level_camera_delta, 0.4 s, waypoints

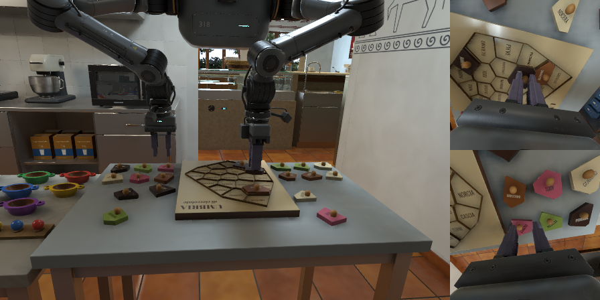R -199 278 872, 0 100 0, -100 0 -9, 33. L 92 265 740, 0 100 0, 14 0 -99, 14. Base. Camera 349, 1 29 96, 100 -3 0

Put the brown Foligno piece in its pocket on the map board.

R400500500500501500500 L400500535500510500497 B500500500
